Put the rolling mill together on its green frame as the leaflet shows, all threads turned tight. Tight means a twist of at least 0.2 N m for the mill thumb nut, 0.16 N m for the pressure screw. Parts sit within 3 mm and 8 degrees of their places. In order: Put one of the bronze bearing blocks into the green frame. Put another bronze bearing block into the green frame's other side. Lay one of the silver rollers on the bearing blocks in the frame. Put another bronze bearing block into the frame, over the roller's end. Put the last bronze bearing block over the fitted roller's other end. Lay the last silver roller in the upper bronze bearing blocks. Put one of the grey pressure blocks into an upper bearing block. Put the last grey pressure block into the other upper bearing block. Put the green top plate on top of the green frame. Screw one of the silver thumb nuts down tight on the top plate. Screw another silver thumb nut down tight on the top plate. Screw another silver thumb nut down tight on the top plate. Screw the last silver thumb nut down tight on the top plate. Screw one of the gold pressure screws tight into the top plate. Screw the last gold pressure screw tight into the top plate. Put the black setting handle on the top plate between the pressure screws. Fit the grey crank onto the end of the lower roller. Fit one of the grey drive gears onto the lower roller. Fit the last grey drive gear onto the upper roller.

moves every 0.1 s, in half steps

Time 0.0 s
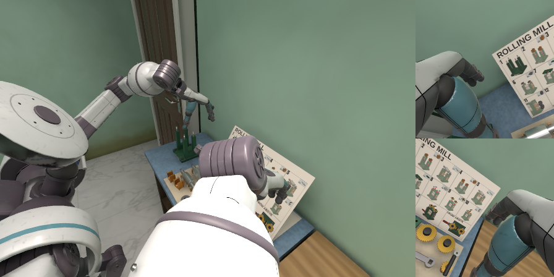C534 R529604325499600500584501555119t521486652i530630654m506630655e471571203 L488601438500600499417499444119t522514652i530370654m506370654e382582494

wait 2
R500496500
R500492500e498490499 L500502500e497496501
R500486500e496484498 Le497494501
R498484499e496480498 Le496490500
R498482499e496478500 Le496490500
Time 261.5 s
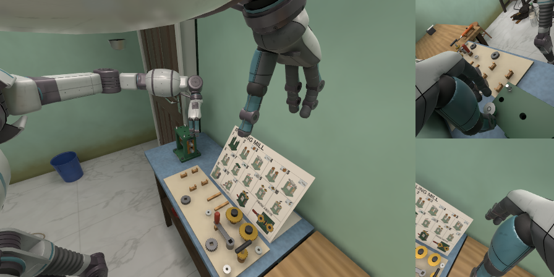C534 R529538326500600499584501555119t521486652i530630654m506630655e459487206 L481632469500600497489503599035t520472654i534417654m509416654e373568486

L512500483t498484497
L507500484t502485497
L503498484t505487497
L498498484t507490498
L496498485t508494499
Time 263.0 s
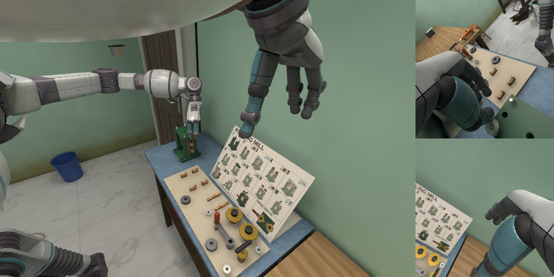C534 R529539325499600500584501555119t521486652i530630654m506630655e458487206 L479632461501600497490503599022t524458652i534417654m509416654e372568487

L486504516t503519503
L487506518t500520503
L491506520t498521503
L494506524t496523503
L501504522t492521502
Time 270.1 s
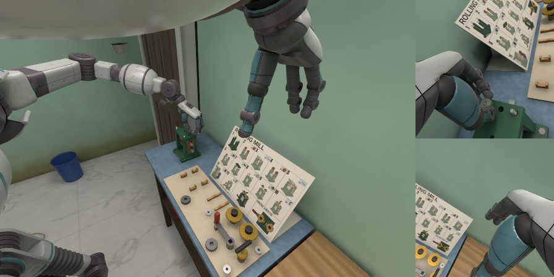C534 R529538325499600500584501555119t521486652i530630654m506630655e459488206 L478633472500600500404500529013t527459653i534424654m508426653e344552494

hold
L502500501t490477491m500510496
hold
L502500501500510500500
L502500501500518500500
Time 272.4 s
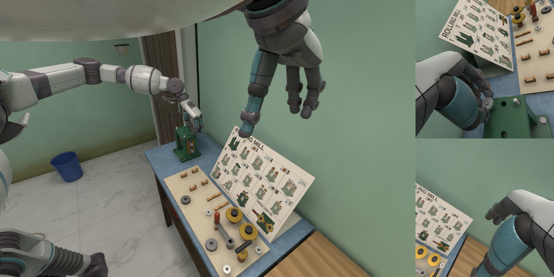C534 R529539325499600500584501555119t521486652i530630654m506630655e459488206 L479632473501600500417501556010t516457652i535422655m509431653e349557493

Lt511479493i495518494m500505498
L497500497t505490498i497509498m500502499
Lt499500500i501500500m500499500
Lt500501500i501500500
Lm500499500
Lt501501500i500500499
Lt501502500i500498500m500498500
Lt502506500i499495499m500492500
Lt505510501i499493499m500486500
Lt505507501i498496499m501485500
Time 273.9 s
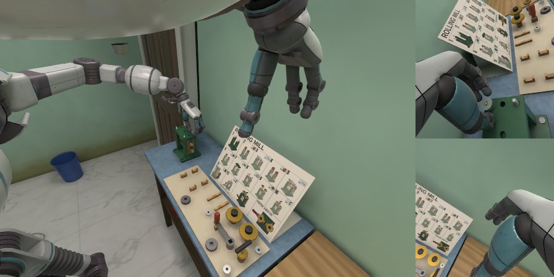C534 R529538325499600500584501555119t521486652i530630654m506630655e459488206 L478632472501600500418501557032t521468653i534416654m509416655e349557493

hold
hold
L501498498500476500500t500499500
L499496497500452500500i500501500m500501500e476462505
L497494497500438500500
L497496497500438500500
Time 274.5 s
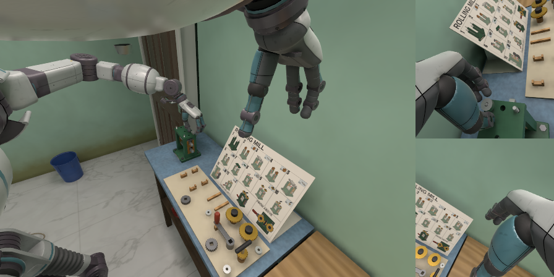C534 R529538325499600500584501555119t521486652i530630654m506630655e459488206 L478632472500600500406500533030t521467653i533417654m509416655e346552494

L497500497498438499500
L499500497501438498500e482516501
L499500497501434498500e485550500
L501502498501430498500e493572497
L502500501501434498500e502572495
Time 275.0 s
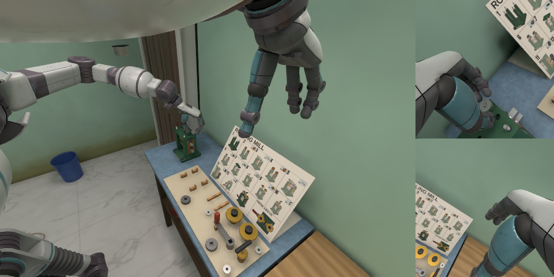C534 R529539325499600500584501555119t521486652i530630654m506630655e459488206 L478632471500600499402500479030t521467653i533417654m509417655e342558494

L502502501503458499500e505554494
L499506502
hold
L500502500
hold
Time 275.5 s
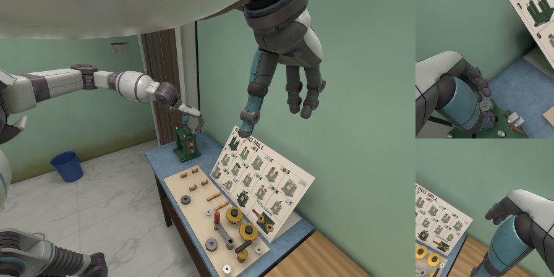C534 R529538325499600500584501555119t521486652i530630654m506630655e459488206 L478633472500600500408500461030t521467653i533417654m509417655e343564493

hold
Lt500499500m500501500
L498502499t500496500i500504500m500504500
Lt500495500m500505500
L497502501500504500500t500495500i500505500m500505500
L501502503500520500500t500495500i500505500m500505500
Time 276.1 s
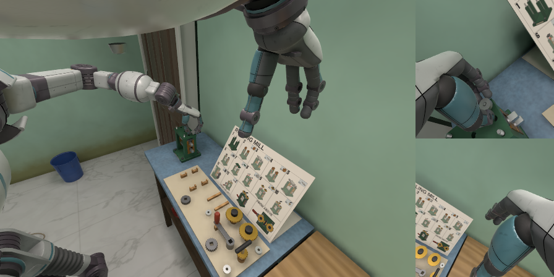C534 R529538325499600500584501555119t521486652i530630654m506630655e459488206 L478633471500600500407500463021t521462653i533421655m509422655e343564493

L501502503500540500500t500495500i500502500m500505500
L501502503500550500500t500499500m500501500
L501502503498554499500t500489496i499504498m500504497
L501502503498554499500t500479492i499510496m500509495
L501502503498556499500t500472490i498513496m499513494
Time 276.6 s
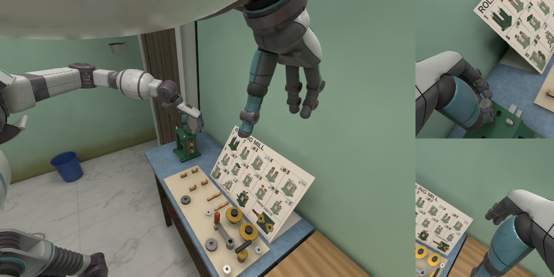C534 R529538325499600500584501555119t521486652i530630654m506630655e459488206 L478633472500600500400500505016t525459653i534423654m509424654e341563493

L502500501501556498500
L502498501500554500500t497475491m499511496
L504498502500554500500m500509496
L504498502498554499500t494476491
L504498500498542499500
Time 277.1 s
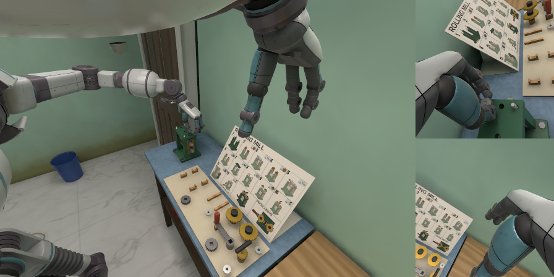C534 R529538325500600500584501555119t521486652i530630654m506630655e458488206 L478633472501600500413501549012t530458653i533423655m508427653e345565493

L503498499500530500500t490476491i498514495
L503498499500522500500
L501500498500494500500t487477490m501506497
hold
Lt485477490
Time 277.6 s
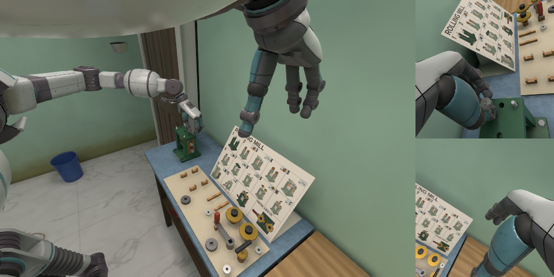C534 R529538325499600500584501555119t521486652i530630654m506630655e459488206 L478633472501600499414501551013t530458652i534423654m508427653e346567492

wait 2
Lt492486495i499508497m501504498
Lt498498500i500501500m500501500
Lt500501500i500499500m500499500
hold
Li500499500m500498500
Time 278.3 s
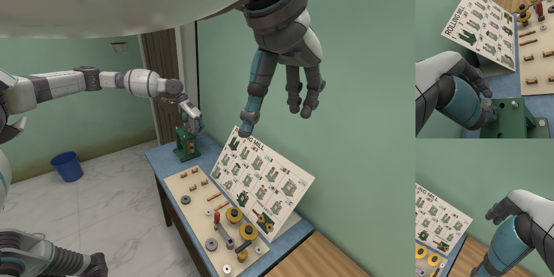C534 R529538325499600500584501555119t521486652i530630654m506630655e459488206 L478633472501600499414501551016t531460653i534421654m508426653e346567492

Lt498500500i500499500m500498500
Lt498503500i500496500m500495500
Lt494507500i500495500m501491501
Lt491508500m501490501
L499500502t490508500m501495501
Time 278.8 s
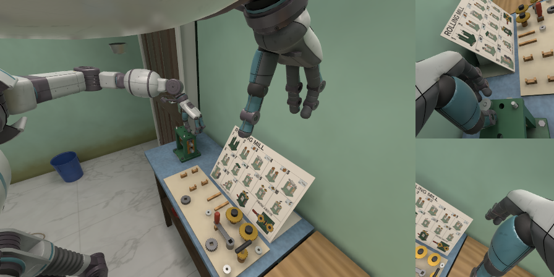C534 R529538325499600500584501555119t521486652i530630654m506630655e458488206 L478633472501600499414501552031t525467653i534416655m508416654e346567492

Lt491506500
Lt493504500
hold
hold
L502474496t503498500i499501500
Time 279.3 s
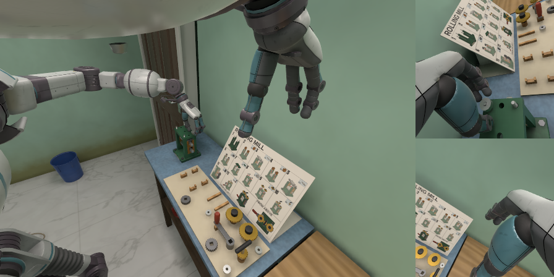C534 R529538325499600500584501555119t521486652i530630654m506630655e459488206 L478633472501600499414501552035t517471653i534416655m509416654e346567492

L504452486t505493499i499503499m500502499
L513448451t505490499i499504499m500504499e510476502
L518472412m500503499e524484500
L525490386t501504501i501497501m500498501e537492497
L527496381500498500500t500506501e544496495
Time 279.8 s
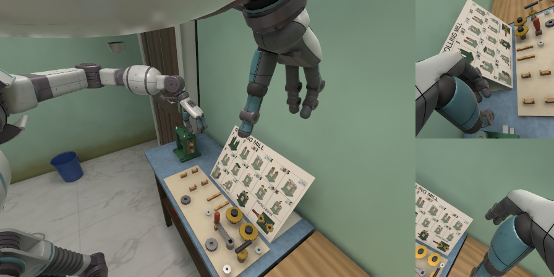C534 R529538325499600499584501555119t521486652i530630654m506630655e459488206 L482624454500600500414501552027t522465652i533418654m509418654e350563492

L527498381e549498493
L525500380i500499500e555500490
L527500381e559502487
L527500381e565502483
L525506380e569506483
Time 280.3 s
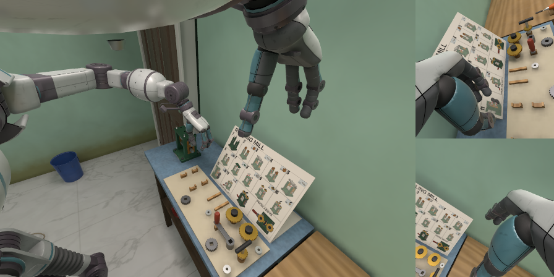C534 R529538325500600499584501555119t521486652i530630654m506630655e458487206 L489625425500600500414500551032t521468653i534416655m509416654e364563489

L525504380498498499500e572506477
L527506381e575510474
L527506381e577510469
L525514380e582516464
L525514380e582518458
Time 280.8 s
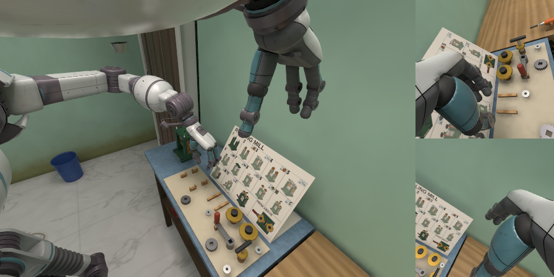C534 R529538325500600499584501555119t521486652i530630654m506630655e459487206 L496627395500600499413501550032t521468653i534416655m509416654e384565482

L526516382e582520453
L524518382500498500500e584524450
L526518382e584524444
L527516381499498497500e582524438
L527514381e580522433
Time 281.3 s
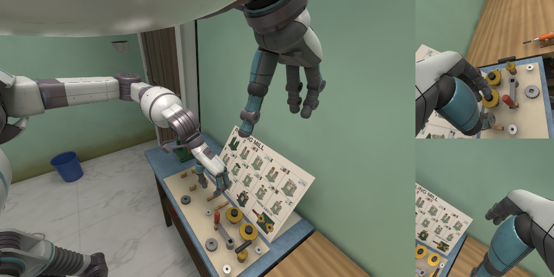C534 R529538325500600499584501555119t521486652i530630654m506630655e458487206 L502631365500600499413501549032t521468653i534416655m509416654e405570469

L524518382e578526428
L524524383500498500500e576530424
L525526384e571530420
L525538386e564536415
L524546392e557538416
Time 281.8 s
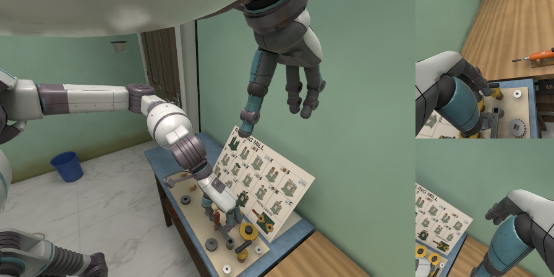C534 R529538325500600499584501555119t521486652i530630654m506630655e458487206 L509638336499600499412500548032t521468653i534416655m509416654e424577449

L520554402e547542420
L519556414499498497500e537542427
L513548436
L511538457
L505520480
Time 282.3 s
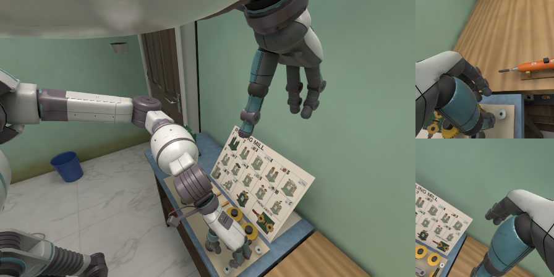C534 R529538325500600499584501555119t521486652i530630654m506630655e458487206 L513650319500600499412500547032t521468653i534416655m509416654e433586433

L501508494
L499500502
hold
hold
L502522501
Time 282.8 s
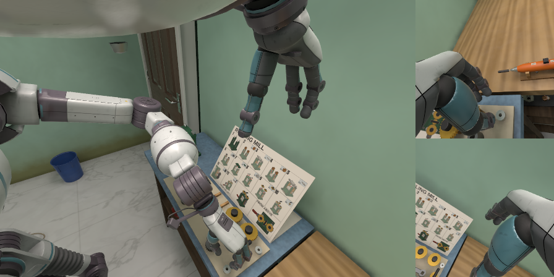C534 R529538325499600500584501555119t521486652i530630654m506630655e458488206 L513650319500600499412501547032t521469653i534416655m509416654e433587432

L504544500
L504566500
L506572501501498498500e492534488
L504572502
L504562502
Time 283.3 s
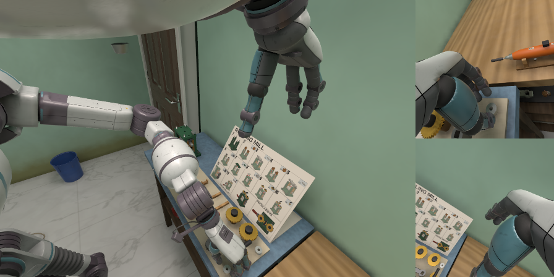C534 R529538325499600500584501555119t521486652i530630654m506630655e459488206 L514667319501600499411501546032t521469653i534416655m509416654e431594429

L500546500
L500532500
L500516500
hold
hold
Lt500498501i500503500m500503500
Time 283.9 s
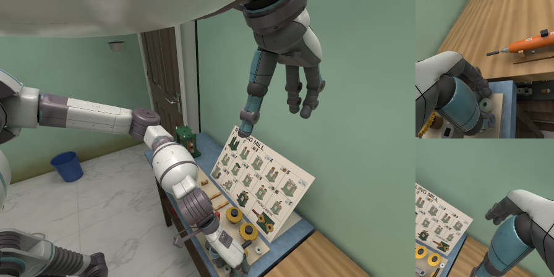C534 R529538325500600500584501555119t521486652i530630654m506630655e458487206 L514672319501600499411501546032t521468653i534416655m509416654e430599428

Lt500496501i500505500m500505500
hold
Lt500494500i500505500m500505500
Lt500493499i500505500m500505500
Lt500492499i500505500m500505500
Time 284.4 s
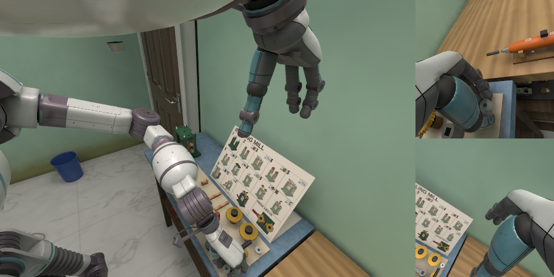C534 R529538325500600500584501555119t521486652i530630654m506630655e459488206 L514672319500600499411501546022t521466654i534424655m509424655e430598428

Li500505500m500505500
Lt501492499i500505500m500505500
Lt501495499i500501500m500501500
Lt501492498i499501499m500501499
Lt501488497i499503498m500502498
Lm500503498
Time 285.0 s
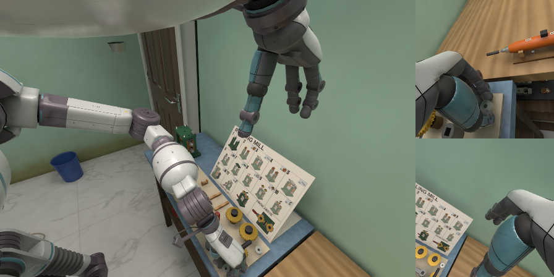C534 R529538325500600500584501555119t521486652i530630654m506630655e459488206 L514672319500600500411501546018t521465654i534426654m509426654e430598428

Lt501488497m500504498
hold
Li499504499
hold
L502492501
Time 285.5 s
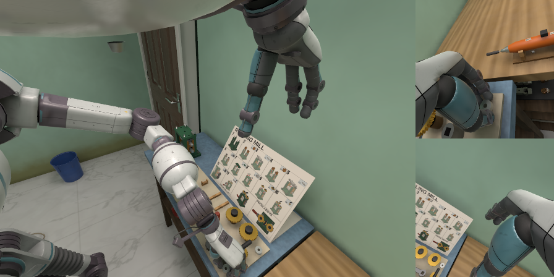C534 R529538325500600500584501555119t521486652i530630654m506630655e459488206 L514672319500600500411501546017t521464653i534426654m509427654e430598428

L502468501
L487442499e505470518
L457422498500498500500e500462530
L423420501500494500500e489470539
L395426499500492500500e481484542
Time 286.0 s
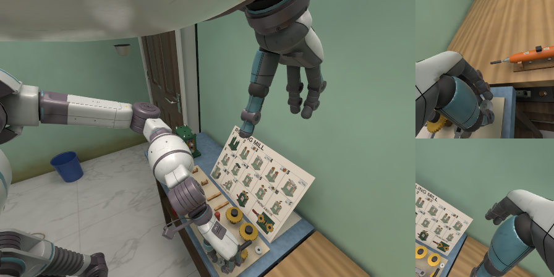C534 R529538325499600500584501555119t521486652i530630654m506630655e458488206 L506658319501600499411501545017t521463653i534426654m509426654e429593433

L381436506500490500500e476492544
L376440513501490503500e473494545
L384444534501488503500e465490554
L394448560501488503500e453484566
L410458589501486503500e437480581
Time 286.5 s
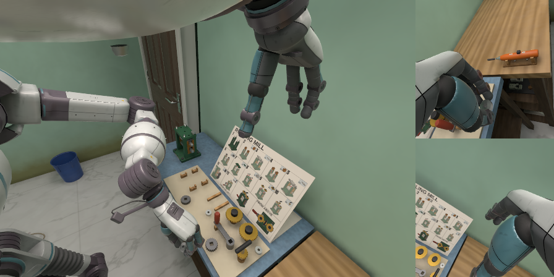C534 R529538325499600500584501555119t521486652i530630654m506630655e459488206 L478643325502600499407502536017t521463653i534426654m509426654e421591447

L429466611501486503500e422476592
L447476623501486503500e409472595
L459480631501486503500e399468597
L463482632501486503500e390464593
L462482634501486503500e382464587
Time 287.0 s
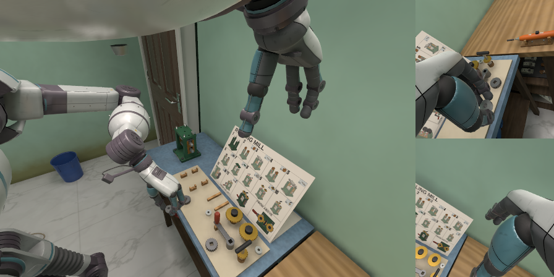C534 R529539325499600500584501555119t521486652i530630654m506630655e459488206 L464636355502600499403502525017t521463653i534426654m509426654e397584470

L463482632501486503500e375460580
L463482632501486503500e369458573
L465480633502486501500e365456562
L465482633502486501500e360456553
L463484632501486503500e358456544
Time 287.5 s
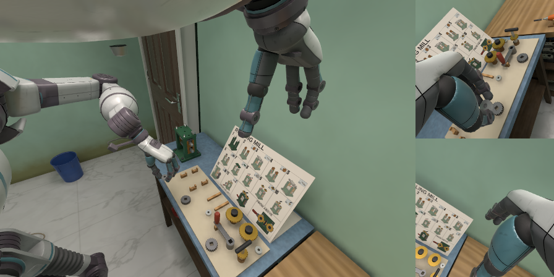C534 R529538325499600500584501555119t521486652i530630654m506630655e459488206 L455631388502600499401502513017t521463653i534426654m509426654e363574488

L464482630501486503500e360454534
L464482630499488502500e360454523
L465480631500488500500e363456513
L465482633500486500500e367458504
L465482631502486501500
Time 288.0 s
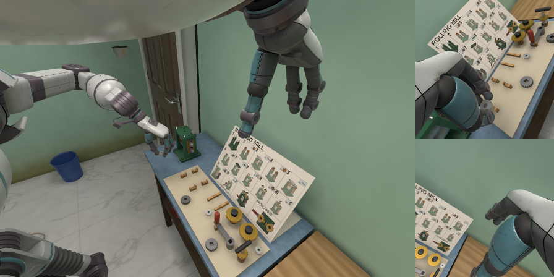C534 R529538325499600500584501555119t521486652i530630654m506630655e459488206 L446627420502600499400502502017t521463653i534426654m509426654e328563493

L472484632501486503500
L482486632501486503500
L501486636500486500500
L518490635500486500500
L538492631502488501500e497486501
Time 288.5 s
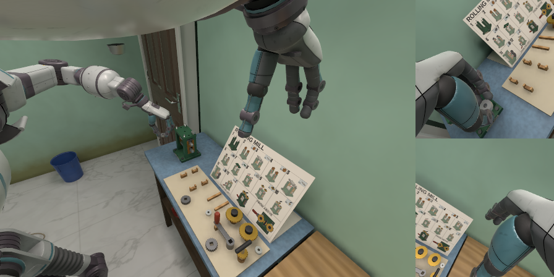C534 R529538325499600500584501555119t521486652i530630654m506630655e459488206 L443623454501600499401501490017t521463653i534426654m509426654e308558491

L554496625502488501500e524492506
L567498620503490499500e544496509
L574502614502490501500
L573500607503490499500
L566502593501492498500
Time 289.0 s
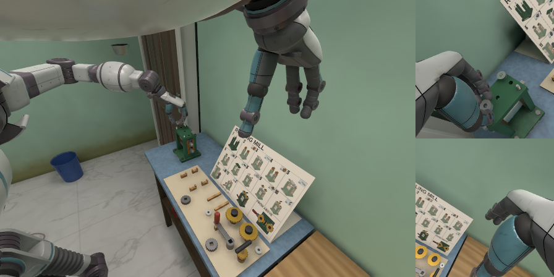C534 R529538325500600499584501555119t521486652i530630654m506630655e458488206 L458622483501600499402500481017t521463653i534426654m509426654e319557493

L546514569501494498500t500490498
L527526538
L510530513
L502518501
hold
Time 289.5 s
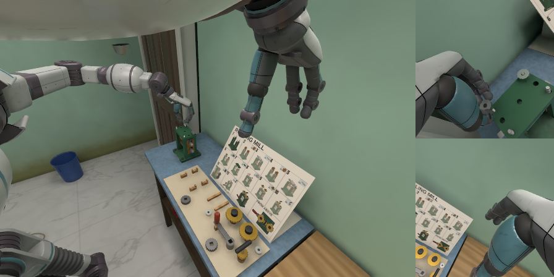C534 R529538325499600499584501555119t521486652i530630654m506630655e459488206 L465627493501600499402501479017t521463654i534426654m509426654e325560493

hold
hold
hold
L500502500
L500504500499500502500
L500508500e506494501
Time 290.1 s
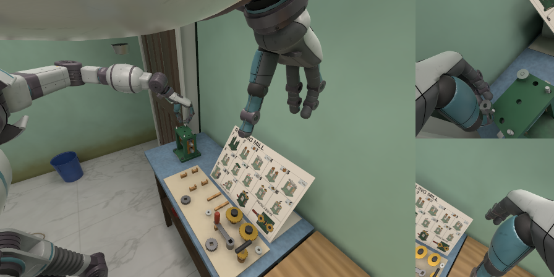C534 R529538325499600500584501555119t521486652i530630654m506630655e459488206 L465627493501600500402501479017t521463654i534426654m509426654e325560493

L503510499
L503510499498500499500
L500510500
L499510502
L500508500
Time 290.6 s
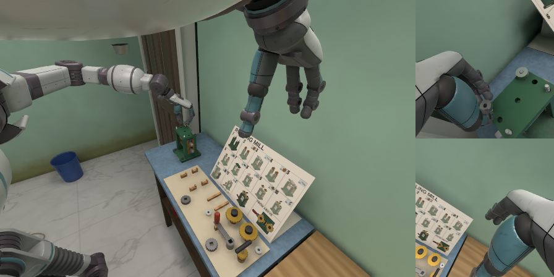C534 R529538325499600500584501555119t521486652i530630654m506630655e459488206 L465630493501600499402501479017t521463654i534426654m509426654e326560493

L501510498
L501510498
L500512500
L500512500
L500500500
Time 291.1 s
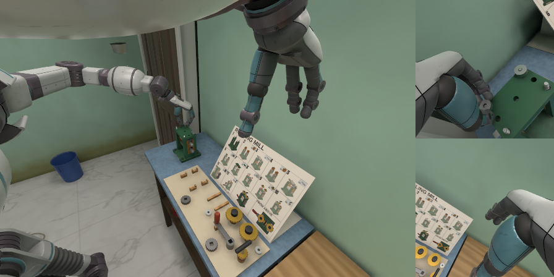C534 R529538325500600500584501555119t521486652i530630654m506630655e459488206 L465632493501600499402501479017t520463654i533426654m509426654e326561493

hold
hold
hold
hold
L500500500
hold
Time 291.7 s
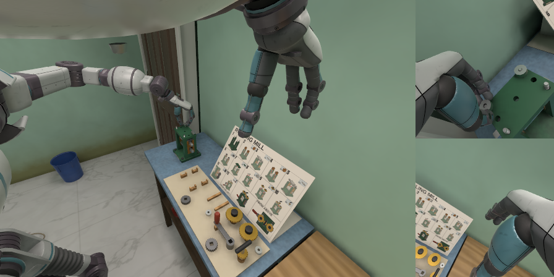C534 R529538325499600500584501555119t521486652i530630654m506630655e459488206 L465632493501600499402501479017t520463654i533426654m509426654e326561493

L500500500500518500500e502490501
L500500500502544501500
L500500500502562501500
L500502500500568500500
L500502500498568499500
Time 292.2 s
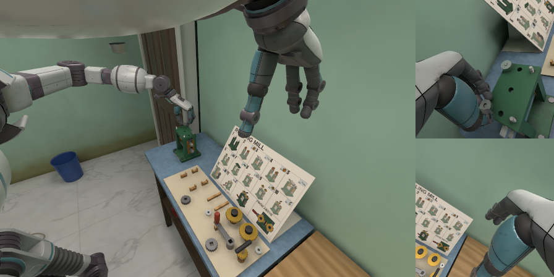C534 R529538325500600500584501555119t521486652i530630654m506630655e458488206 L465632493501600500402501520017t521463654i533426655m509426654e328560493

L502502501498572499500
L502502501497578501500
L502502501499580502500
L502502501499582502500
L502502501499582502500
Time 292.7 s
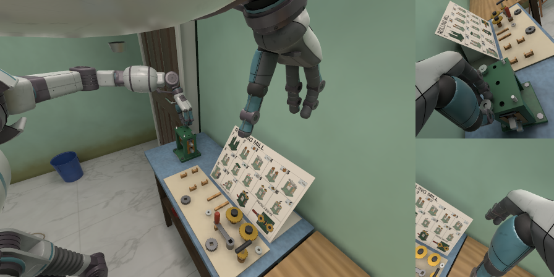C534 R529538325500600499584501555119t521486652i530630654m506630655e458487206 L465631493502600499436502577017t521463654i534426655m509426654e341567493

L502502501499582502500e594510490
L501500503499580502500
L501500503501578503500
L501500503500554504500
hold
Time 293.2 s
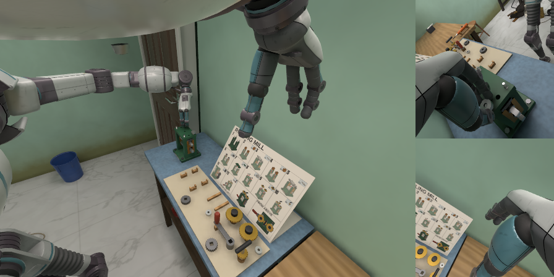C534 R529539325500600499584501555119t521486652i530630654m506630655e458488206 L465631493501600498489503599017t522463654i534425655m509426654e361569490

L502500501501504503500
L499500502
hold
Lt500495499i500503499m500503499
Lt500499500i500501500m500501500
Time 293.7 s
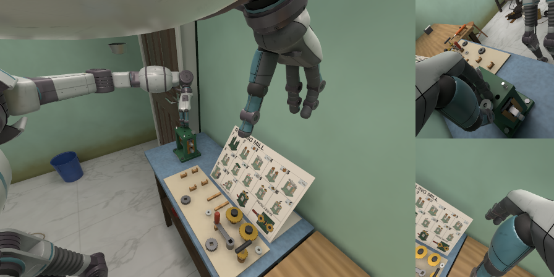C534 R529538325499600500584501555119t521486652i530630654m506630655e458488206 L465631493500600498489502599017t521463654i534425655m509426654e362569489

Lt500501500i500499500m500499500
Lt500501500
Lt500501500i500499500m500499500
Lt500501500i500499500m500499500
Lt500504500i500495500m500496500
Lt500505499i499492499m500492499
Lt500503499i499494499m500492499
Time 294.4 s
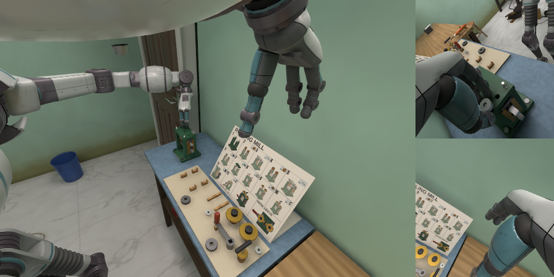C534 R529539325499600500584501555119t521486652i530630654m506630655e459488206 L465632493500600498489502599030t521468653i534418654m509418654e362569489

Li500497500m500496500
Lt500499500
Li500501500
L502502495i500501500m500501500
L503504484496500500500
L505504478e503500499
